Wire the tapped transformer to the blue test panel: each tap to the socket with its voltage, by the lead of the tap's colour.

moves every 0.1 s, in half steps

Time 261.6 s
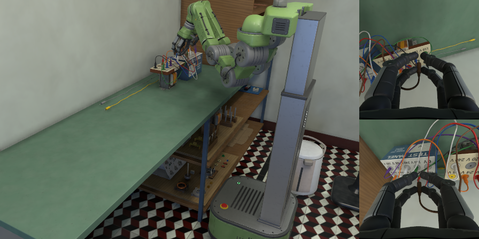C526 R520625779479590538440519422003t518490647i518509647m482511647r482490647e579625723 L500626724466594506438482424003t518509647i518491646m482489647r482511647e551613662

R478496530472508505500 L472486564514488478500
R480500522474508504500m500467481 L442500542515490485500
R481508504479508502500 L419512525515490491500
R482518487484508502500m500467480 L408520514515490496500m500529484
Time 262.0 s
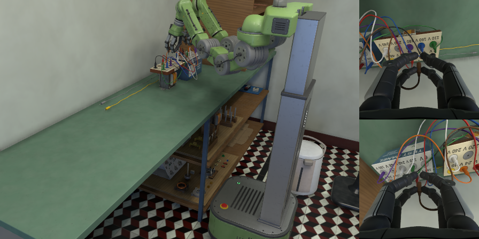C526 R516627783479595523435504424003t518490647i518509647m482511647r482490647e576616731 L488626734475596511444495418003t518509647i518491646m482489647r482511647e540607671

R485530476490506502500 L418532507512494499500
R492538474495504502500 L439540504509496500500r500471484
R497530481 L465532500506498501500
Rr500533480 L487514499
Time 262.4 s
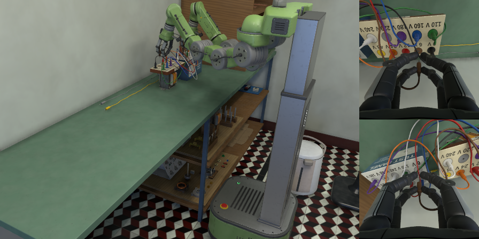C526 R513633779479596520433500426003t518490647i518509647m482511647r482490647e576620730 L477633736476596515446500416003t518509647i518491646m482489647r482511647e532609671

R502500495
Rm500466480
Lm500529483
Re516466489 Lm500530483e508476486
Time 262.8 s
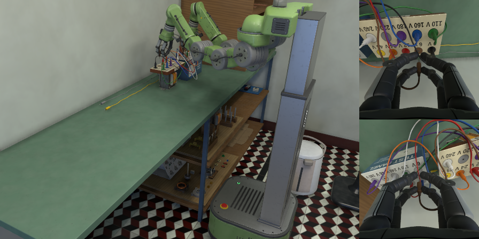C526 R514633779479596520433500426003t518490647i518509647m482511647r482490647e576621729 L477633736476596515446500416003t518509647i518491646m482489647r482511647e532610671

L499500493r500470483
Rm500466479 L500498491
Rr500534479 L500498491
hold
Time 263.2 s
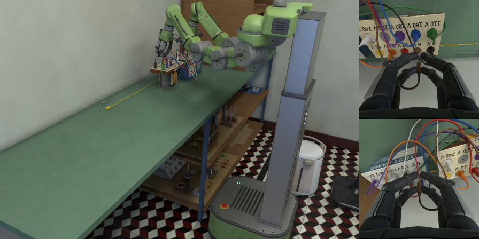C526 R514633779478596520433500426003t518490647i518509647m482511647r482490647e578617728 L477633735475596515446500416003t518509647i518491646m482489647r482511647e532611671

hold
Lr500469483
R503500497 L503500497
R503514499 L503514499501500503500
R504530502499500502500e507520499 L504532500m500531482
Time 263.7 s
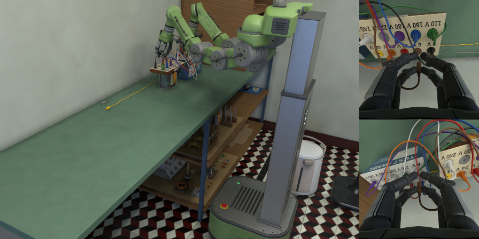C526 R514636779478596520433500426003t518490647i518509647m482511647r482490647e578618728 L477635736474595516446499416003t518509647i518491646m482489647r482511647e532612671

R504542502e510526498 L506542501r500469482e503522499
R504540502e504514500 L504540502501500503500e505530498
R503528499e503526499 L503530499e503518499
R503518497e499524502 L502522496
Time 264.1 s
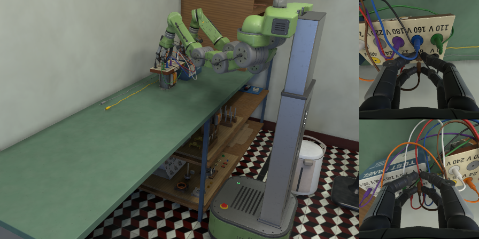C526 R514643780478596519433499426003t518490647i518509647m482511647r482490647e580623727 L477643737473595516446499416003t518509647i518491646m482489647r482510647e533618670

R502508496e500512500 L500508496
R500508496e501506498 L501508494
R499504497e497504503 L500504496m500532482e498500499
R498504499 L499506497r500468482
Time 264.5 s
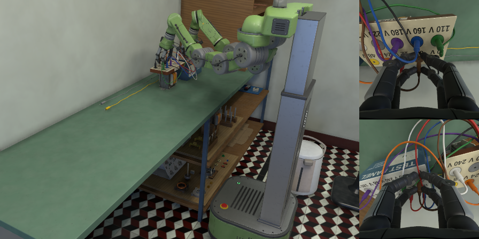C526 R514645780478596519433499426003t518490647i518509647m482511647r482490647e580624727 L477644737473595516446499416003t518509647i518491646m482489647r482510647e534619670

R497502501 L496506498m500532481
R500504500 L499506497
R502504496 L502506496
R502506496 L502506495r500468481
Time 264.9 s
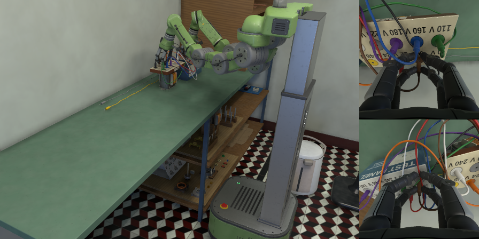C526 R514645780478595520433499426003t518490647i518509647m482511647r482490647e580625727 L477646737473595516446499416003t518509647i518491646m482489647r482510647e534619670

R502504496 Lm500533481
hold
hold
Lm500533480
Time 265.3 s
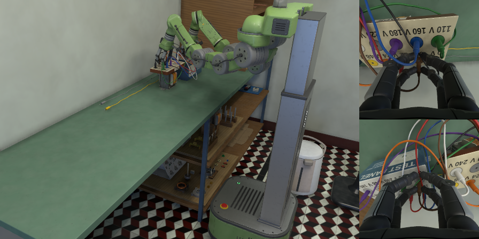C526 R514646780477595520433499426003t518490647i518509647m482511647r482490647e580625727 L477646737473595516446499416003t518509647i518491646m482489647r482510647e534619669

R501504498 L502502496
R502508496 L502506496
R502512496m500465479 L501512498
R502516496 L501514498
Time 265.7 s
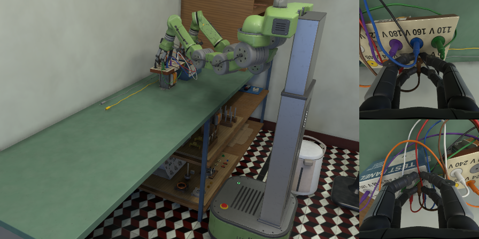C526 R514646780477595520433499426003t518490647i518509647m482510647r482490647e581626727 L477647737473595516446499416003t518509647i518491646m482489647r482510647e534620669

R501518498 L501514498m500534480
L501512498
R501512498t500503500i500497500m500480491r500520491 Lt500496499i500502500m500519491r500481491
R501510498t500505500i500495500m500494498r500506498 L501508498t500494500i500505500m500506498r500494498
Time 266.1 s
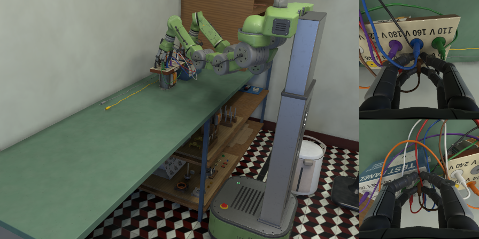C526 R514647780477595520433499426001t518492647i518509647m482511647r482489647e581627727 L477647737473595517446499416001t518508647i518491647m482489647r482511647e534621669

R501508498t500505500i500495500m500498500r500502500 L501506498m500502499r500498499
R501506498t500506500i500494500m500498500r500501500 L501504498t500495500i500505500m500502500r500498500
R499504497t500496499i500503499m500498499 Lt500504499i500498499
R499500497t500491499i500508499m500503499r500497499 L502500496t500511498i500491498m500497499r500504499
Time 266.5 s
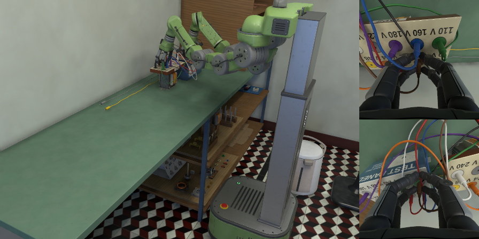C526 R514647780477595520433499426000t518494648i518507648m482512647r482488647e581627727 L477648737473595516446499416000t518506648i518492648m482487648r482512647e534621669

R501500498500500500500r500496499 Lt500513498i500490498
Rm500504499r500496499 Lt500511499i500490499r500505499
Rr500496500 Lt500507500i500493500
Rr500497500
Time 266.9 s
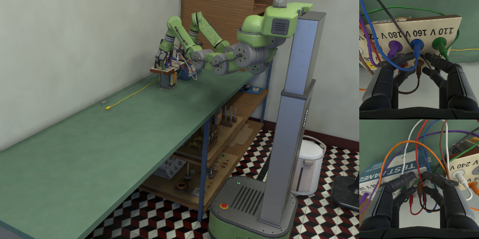C526 R514648780477595520433499426014t518485647i518515647m482516646r482485646e581627727 L477648737473595516446499416019t518518645i518483645m482485646r482516646e534621669

Li500496501
Lt501501500i500497501
R502498496 Lt501500501
Rr500499501 Li500498501
Lt500499501i500499501r500501501
Rm500500501 Lt500499501i500500501
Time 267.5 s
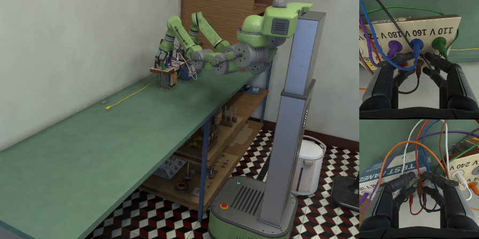C526 R514648780477595520433499426014t518485647i518515647m482516646r482484646e581627726 L477648737473595516446499416019t519518646i518482647m482485646r482516646e534621669

Rr500500501 Lt500499501i500501501
Lt500499501
Lt500499500i500501500
Lt499498500i500501500
Rr500501500 Li500501500r500500501
Li500502500r500500501
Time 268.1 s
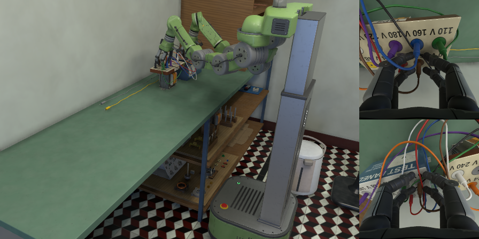C526 R514648780477595520433499426014t518485647i518515647m482516647r482485647e581627727 L477648737474595516446499416015t518515647i518484647m482485646r482516647e534621669

Rm500499500 Lr500499500
hold
Lt501500499
R500498496 Li500501499
hold
R500498496
Lr500500499
Li500499500
R502498496
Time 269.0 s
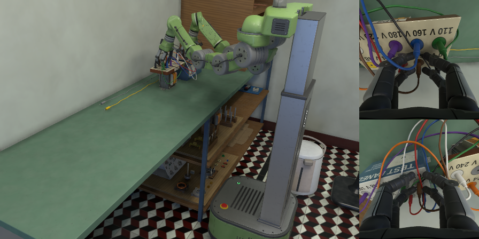C526 R514648780477595520433499426014t518485647i518515647m482515647r482485647e581627726 L477648737474595516446499416013t519515646i518486646m482485646r482514646e534621669

R500484496 L501486498r500501500
R497460497501500498500r500499499 L500462500499500497500
R496454498 L500454500t500500501
R498472499 L501474498501498498500
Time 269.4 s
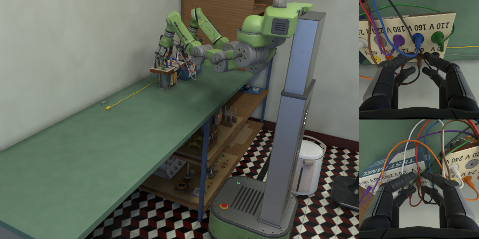C526 R513641780478596520433500426014t518485647i518515647m482515647r482485646e579622727 L477642737475596515446499416014t519515647i518485646m482485646r482515646e533615670

hold
Rr500500501
hold
Rt500505500i500494500m500494500r500504501 Lt500494499i500504500m500504500r500496500
Rr500505500
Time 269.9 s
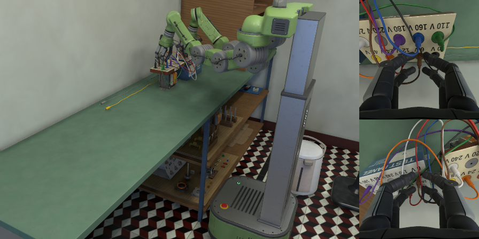C526 R513641780478596520433500426010t518487647i518513647m482513647r482485647e579622727 L477642737475596516446500416010t519512647i518486646m482486646r482514646e533615670

Rt500505500r500506500 Lt500494499i500504500
Rt500505500i500494500m500494500r500506500 Lt500495500i500504500m500504500r500496500
Rt500505500i500494500m500494500r500506500 Li500504500m500504500r500496500
Rt500505500i500494500m500494500r500506500 Lt500496500i500504500m500504500
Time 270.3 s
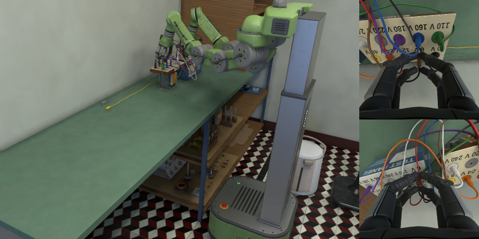C526 R513641780478596520433500426000t518493647i518507647m482507648r482491648e579622727 L477642737475596516446500416000t519506646i518491646m482491646r482510646e533615670

Rt500505500i500494499m500493499r500507499 Lt500496500i500505500m500504500r500496500
Rt500506500i500493499m500493499r500508499 Lt500495500i500505500m500504500r500496500
Rt500503499i500496498m500495498r500505498 Li500505500m500505500r500495500
Rt500514493i500479489m500478489r500522489 Lt500495500i500507500m500506500r500495500
Rt500529482i500459471m500458471r500542471 Li500508498m500506499r500494499
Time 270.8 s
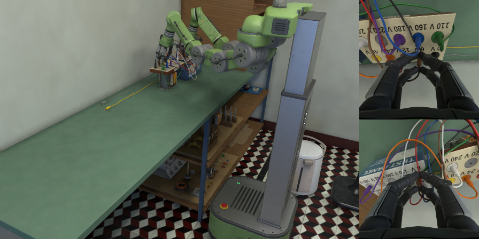C526 R513641780478595520433500426000t518495648i518506648m482507649r482491649e579622727 L477641737475595516446500416000t519504648i518492648m482492648r482508648e533615670

Rt500540468i500447448m500446447r500555448 Li500508498m500505499r500492499
Rt500541465i500446443m500445442r500556443 Lt500485493i500521490m500519491r500481491
Rt500538468i500447448m500449449r500552450 Lt499471481i500540472m500538474r500462474
Rt500538468i500447447m500448447r500551449 Lt500474483i500537475m500536476r500465476
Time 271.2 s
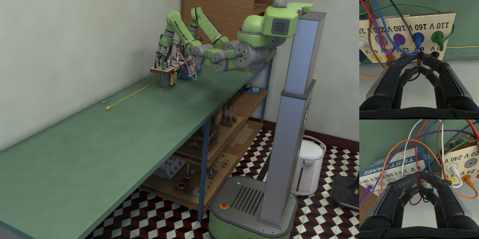C526 R513641780478595520433500426000t518497646i518506648m482504647r482495647e579622727 L477641737475595516446500416000t519503648i518493649m482494647r482506647e533615670

Rt500538468i500446446m500448446r500551448 Lt500477486i500534479m500531481r500470481
Rt500538467i500446444m500447445r500552447 Lt500477486i500535477m500531480r500469480
Rt500539467i500445443m500447444r500552446 Lt500476485i500536476m500532479r500468479
Rt500539466i500445442m500447443r500553445 Li500537475m500534477r500467478
Rm500447442r500553444 Lt500475484i500538474r500466477
Lt499474483i500539473m500536476r500465476
Lt499473483i500540472m500536475r500464475
Lt499472481i500541470m500537473r500463473
Lt500472481i500542469m500538472r500462472
Lt500471480i500543468m500539471r500461471
Lt500470479i500544467m500540470r500460470
Li500544466m500541469r500460469
Lt500469478i500545464m500542467r500459468
Lt500469477i500546463m500542466r500458467
Lt500468477i500547462m500543465r500457466
Lt500467476i500548461m500544464r500456465
Lt500467475i500548459m500545462r500456463
Lt500466474i500549458m500545461r500455462
Li500550457m500546460r500454461
Lt499465473i500550456m500547459r500454460
Lt499465472i500551454m500547458r500453458
Lt499464471i500551453m500548456r500452457
Lt500463470i500552451m500548455r500452455
Lt500463470i500553450m500549454r500451454
Lt500463469i500553449m500549453r500451453
Lt500462468i500554447m500550451r500450452
Lt500462467i500554446m500550450r500450451
Lt500461467i500555445m500551449r500449450
Lt500461466i500555443m500551447r500449448
Lt500461465i500556442m500552446r500448447
Lt499460465i500556441m500552445r500448446
Lt499460464i500556440r500448445
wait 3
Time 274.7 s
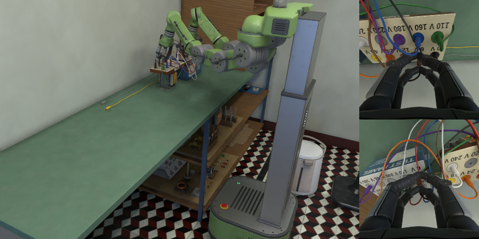C526 R513641780478595520433500426000t518498646i518506648m482504647r482495647e579622727 L477641737475595516446500416000t518500646i518492648m482495647r482505647e533615670

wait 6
R503502499 L500502496
R503504499 L500504496
R503508499 L502508496
R501514498 L502514496
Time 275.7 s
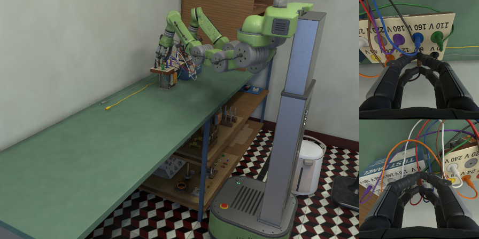C526 R513641780478595520433500426000t518498646i518506648m482504647r482495647e579622727 L477641737474595516446500416000t518500646i518492648m482495647r482505647e533615670

R501520498 L502518496m500552445
R501526498 L501524498
R500530500 L500528500
R499534502 L500532500
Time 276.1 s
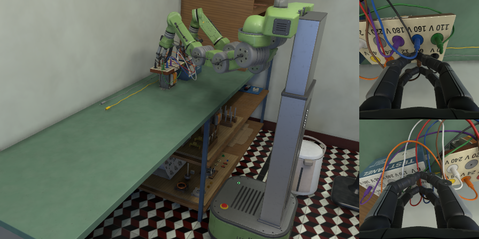C526 R514642779477595521433500426000t518498646i518506648m482504647r482495647e580624727 L477643737474595517447500416000t518500646i518492648m482495647r482505647e533617670

R497538501m500447443r500553445 L498530499
R497542501 L498536499
R497544501 L500538500r500448446
hold
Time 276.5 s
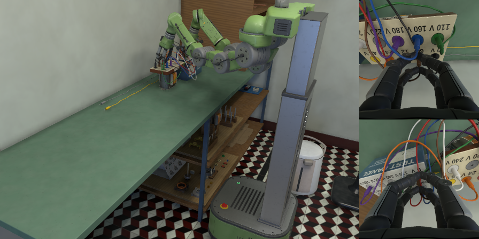C526 R514642779475594523433500426000t518498646i518506648m482504647r482495647e580625727 L477643737472594518446500416000t518500646i518492648m482495647r482505646e533618670

hold
hold
hold
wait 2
R497532503 L498528499
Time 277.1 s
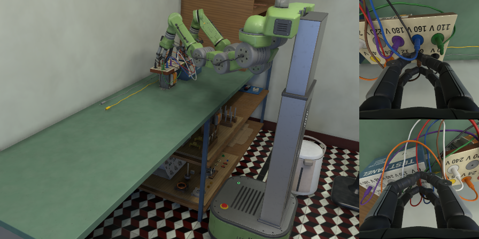C526 R514642779475594523433500426000t518498646i518506648m482504647r482495647e580626727 L477643737472594518446500416000t518500646i518492648m482495647r482505646e533618670

R497520503 L498518499
R495512502 L497512501
R497506501t500539467i500445443m500447444r500552446 L498506499t500461466i500556442m500552447r500448447
R498504499t500529478i500454461m500456462r500543463 Lt500471477i500547460m500543464r500457464
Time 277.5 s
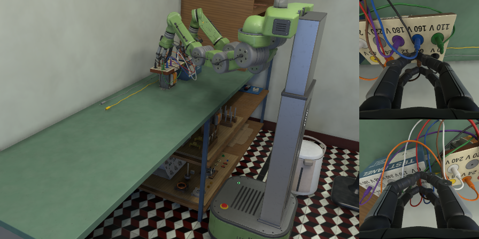C526 R514642780477595521433500426000t518498646i518506648m482504647r482495647e579624727 L477643737474595516446500416000t518500646i518492649m482495647r482505647e533617670

Rt500507494i500482488m500483488r500517489 L501506498t500494493i500520486m500516489r500484489
Rt500489500i500506498m500508499r500493499 L501506498t500512500i500496497m500493499r500507499
Rt500489500i500510499m500512499r500489500 Lt500513501i500491499m500489500r500511500
Rt500491501m500513500r500488501 Lt500510501m500487501r500512501
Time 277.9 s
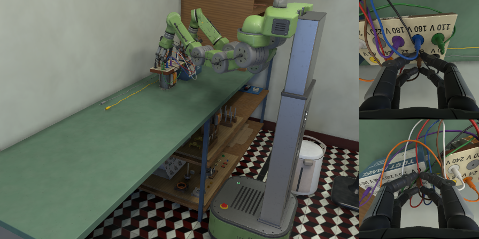C526 R513643780478595520433500426007t518488646i518510646m482511646r482491645e579623727 L477644737475595516446500416006t518512646i518489646m482489646r482511645e533616670

Rm500509501r500488502 Lm500491501r500511502
Rm500503501r500489502 Lm500497500r500504501
Li500499500m500501500r500500501
Rr500490503
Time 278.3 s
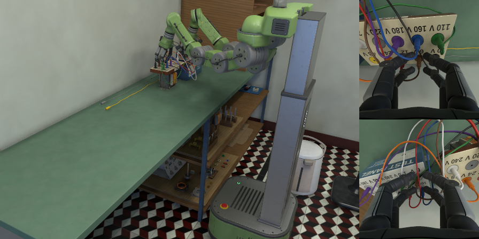C526 R513643779478596520433500426014t518485646i518515646m482516647r482486645e579623727 L477644737475596516446500416014t518515646i518485647m482484646r482517647e533616670

Rm500499500 Lr500498500
hold
Rr500490504
hold
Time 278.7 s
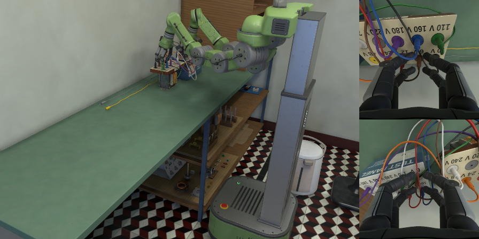C526 R513643779478596520433500426014t518485646i518515646m482515647r482486645e579623727 L477644737475596516446500416014t518515646i518485647m482485646r482516647e533616670

Rr500490504
Rr500490504 L503500499
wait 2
L503500499
Rr500489504
hold
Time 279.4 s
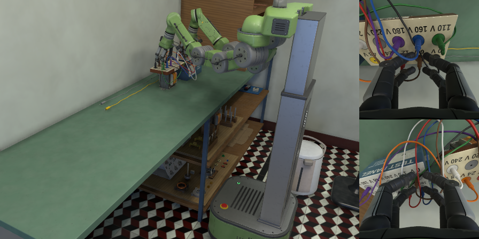C526 R513642779478595520433500426014t518485646i518515646m482515647r482486646e579623727 L477644737475596516446500416014t518515646i518485647m482485646r482515647e533616670

R505498502
R507494503
R508492501r500495501
Rr500506498
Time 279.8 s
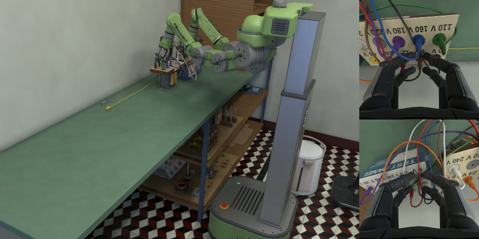C526 R514642780478596520433500426014t518485646i518515646m482515647r482476650e580623727 L477644738475596515446500416014t518515646i518485647m482485646r482515647e533616670

Rr500508497
R502498496
Rt500505500i500495500m500495500r500509498
Rr500507499
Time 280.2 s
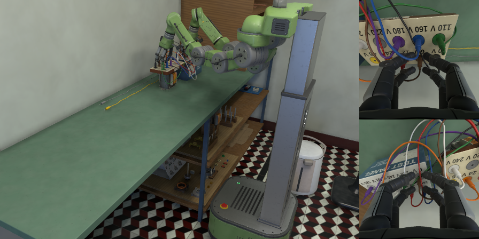C526 R514642780478596520433500426013t518486646i518515646m482515647r482484647e580623727 L477644737475596516446500416014t518515646i518485647m482485646r482515647e533617670

Rt500505500m500495500
Rt500505500i500495500m500495500r500505500 L502498496
Rt500505500i500495500m500495500r500505500
Rt500505500i500495500m500495500
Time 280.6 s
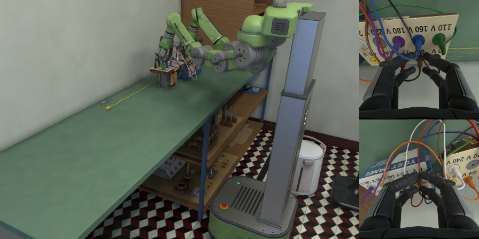C526 R514642780478596520433500426000t518493647i518509647m482509647r482491647e580623727 L477644737475596516446500416014t518515646i518485647m482485646r482515647e533616670

Rt500505500i500495500m500494500r500505500
Rt500505500i500494500m500493500r500506500
Rt500506499i500494499m500493499r500507499
Rt500503499i500496498m500495498r500504498
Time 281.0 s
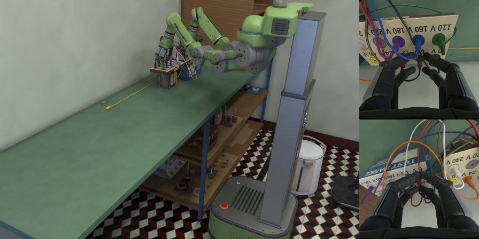C526 R514641780478595520433500426000t518495648i518507648m482508649r482491649e580622727 L477644737475596516446500416014t518515646i518485647m482485646r482515647e533616670

Rt500514492i500479489m500478488r500521489
R499502497t500528482i500460472m500459471r500540472
R497502497t500539468i500448450m500447449r500553450
R497502497t500541464i500446443m500447442r500553444
